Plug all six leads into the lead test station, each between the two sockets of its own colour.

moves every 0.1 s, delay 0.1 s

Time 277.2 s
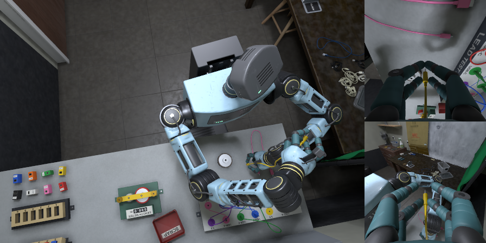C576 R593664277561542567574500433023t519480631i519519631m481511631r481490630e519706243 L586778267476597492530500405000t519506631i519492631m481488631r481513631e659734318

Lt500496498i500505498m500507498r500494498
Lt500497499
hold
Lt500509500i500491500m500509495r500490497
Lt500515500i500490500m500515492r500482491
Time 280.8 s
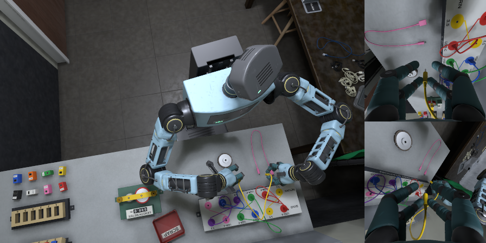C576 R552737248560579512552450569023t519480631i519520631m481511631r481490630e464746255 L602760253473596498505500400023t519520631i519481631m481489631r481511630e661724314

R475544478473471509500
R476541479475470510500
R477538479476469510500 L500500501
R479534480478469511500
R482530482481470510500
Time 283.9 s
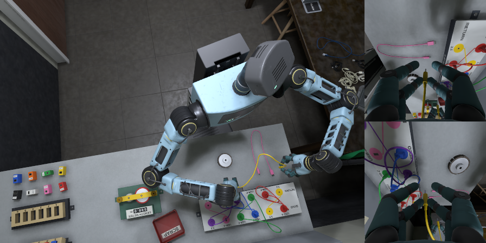C576 R562761238535593506483500599023t519480631i519520631m481511631r481490630e473742251 L624761264472596495517500402023t519520631i519481631m481489631r481511630e673724332

hold
hold
hold
hold
hold
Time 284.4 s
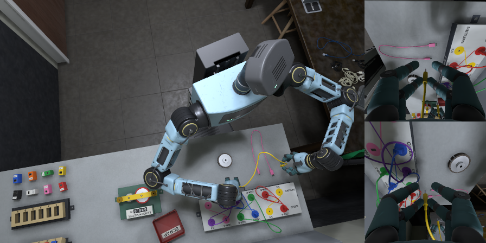C576 R560761238536593506483500599023t519480631i519520631m481511631r481490630e473742251 L622760264473596495517500402023t519520631i519481631m481489631r481511630e673724332

hold
hold
hold
hold
hold
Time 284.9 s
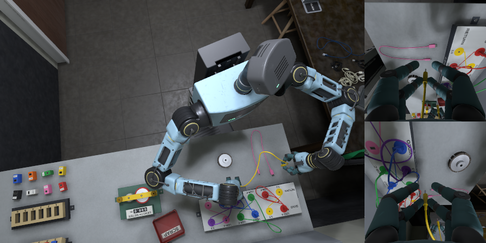C576 R560761238536593506483500599023t519480631i519520631m481511631r481490630e473742251 L622760264473596495518500402023t519520631i519481631m481489631r481511630e673724332

hold
R511498493501501498500 L506503493500501500500
R524497484502502496500 L511506486
R542499472502503495500 L517507482
R555503463502503495500 L520506483500499500500
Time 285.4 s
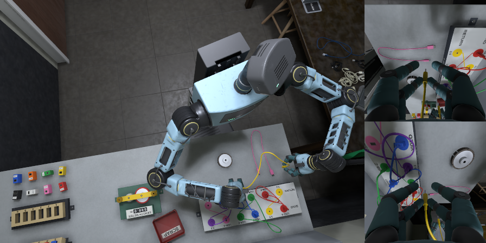C576 R566760234539592507484499599023t519480631i519520631m481511631r481490630e479743249 L625762261473596496517500401023t519520631i519481631m481489631r481511630e672725331

R564509458502502496500 L516504489
R567515456501501498500
R567522456499500501500 L503500499
R564528458498499503500
R555533463496498504500
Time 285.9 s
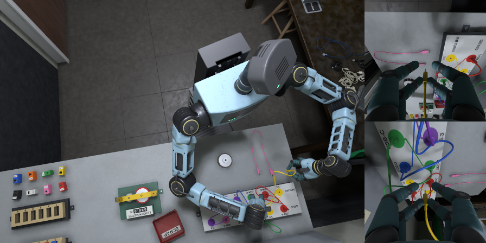C576 R592767216540591510485496599023t519480631i519520631m481511631r481490630e505741243 L629763258473596495518500402023t519520631i519481631m481489631r481511630e672725330

R544536470496498504500
R530534480495498503500
R518529487496499502500
R509519493
R503510497
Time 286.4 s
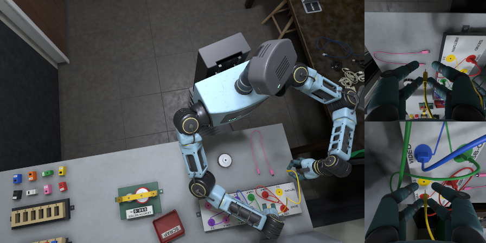C576 R605779208535593507482499598023t519480631i519520631m481511631r481490630e520737244 L629763258473596495518500402023t519520631i519481631m481489631r481511630e672725330

hold
hold
hold
R499500501
hold
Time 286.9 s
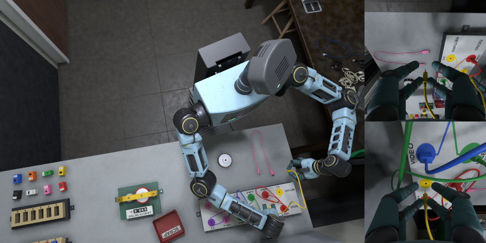C576 R605781207535593506483500598023t519480631i519520631m481511631r481490630e521738244 L629763258473596495518500402023t519520631i519481631m481489631r481511630e672725330

hold
hold
L498499500
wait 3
R497502501 L499499501
R495505501501500501500
R493507501
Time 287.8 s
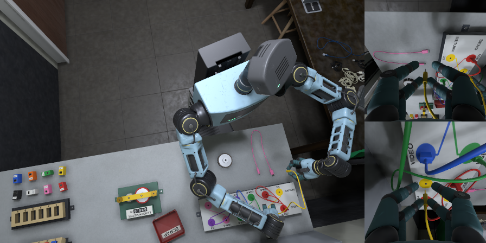C576 R605781207535593506483500598023t519480631i519520631m481511631r481490630e520738244 L629763258473596495518500402023t519520631i519481631m481489631r481511630e672725330

R492507500501500501500
R494505500
hold
R498501501
hold
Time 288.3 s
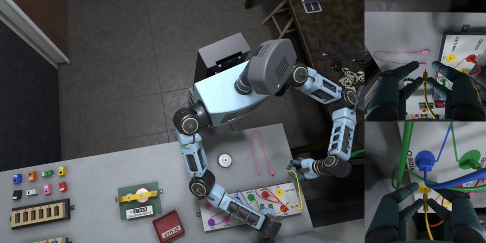C576 R603783207534594507483499598023t519480631i519520631m481511631r481490630e519739244 L629763258473596495518500402023t519520631i519481631m481489631r481511630e672725330

hold
hold
hold
hold
R498499501
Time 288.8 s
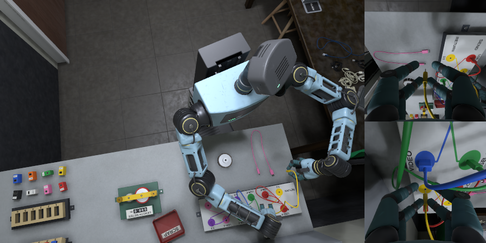C576 R603784207534594507483499598023t519480631i519520631m481511631r481490630e519739244 L629763258473596495518500402023t519520631i519481631m481489631r481511630e672725330

hold
hold
hold
hold
hold
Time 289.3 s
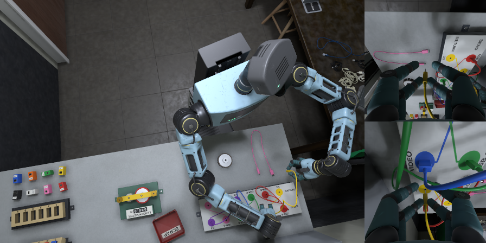C576 R603784207534594507483499598023t519480631i519520631m481511631r481490630e519739244 L629763258473596495518500402023t519520631i519481631m481489631r481511630e672725330

hold
hold
hold
hold
hold
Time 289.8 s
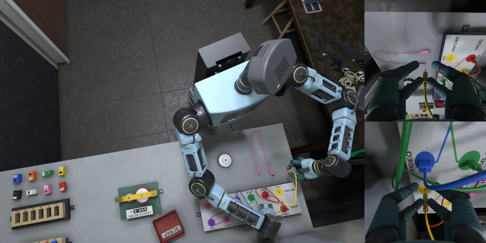C576 R603784207534594507483499598023t519480631i519520631m481511631r481490630e519739244 L629763258473596495518500402023t519520631i519481631m481489631r481511630e672725330

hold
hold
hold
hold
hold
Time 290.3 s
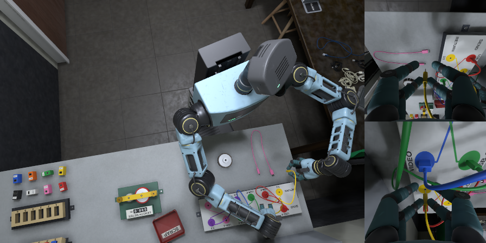C576 R603784207534594507483499598023t519480631i519520631m481511631r481490630e519739244 L629763258473596495518500402023t519520631i519481631m481489631r481511630e672725330

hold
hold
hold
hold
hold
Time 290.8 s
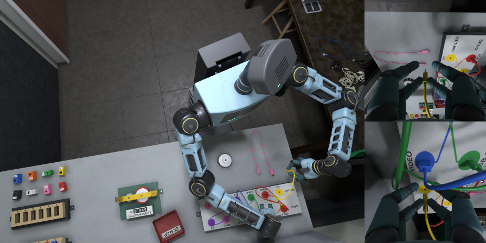C576 R603784207534594507483499598023t519480631i519520631m481511631r481490630e519739244 L629763258473596495518500402023t519520631i519481631m481489631r481511630e672725330

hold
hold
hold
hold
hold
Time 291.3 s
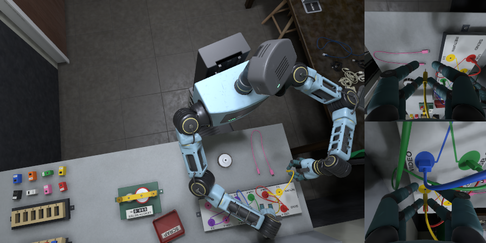C576 R603784207534594507483499598023t519480631i519520631m481511631r481490630e519739244 L629763258473596495518500402023t519520631i519481631m481489631r481511630e672725330

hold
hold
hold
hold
R499499501501500500500
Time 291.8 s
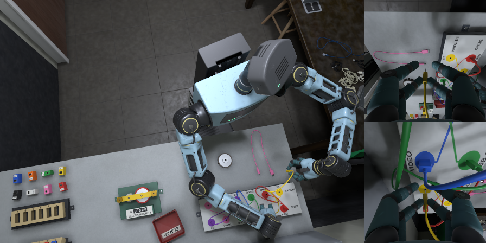C576 R603784207534594507483499598023t519480631i519520631m481511631r481490630e519739244 L629763258473596495518500402023t519520631i519481631m481489631r481511630e672725330

R499500500
R499501500
R499502500
R499503501
R499503501
